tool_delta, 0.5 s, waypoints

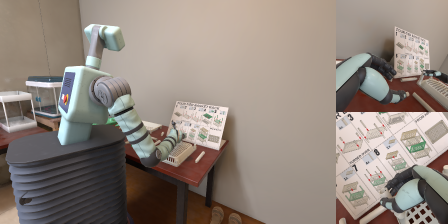R 80 427 1078, -35 30 89, 93 22 29, 13, tips 13 25 104, 20 50 105, 5 50 105. L -249 353 1179, 70 37 -60, -69 13 -72, 36, tips 13 -15 104, 18 -64 105, 3 -63 105. Base. Camera 1109, 0 24 97, 100 -2 0

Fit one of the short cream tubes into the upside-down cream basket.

R495492502492500475487t501510497i499494498m500496498 L500500500500500500501t500501500i500500500m500500500 B500500500
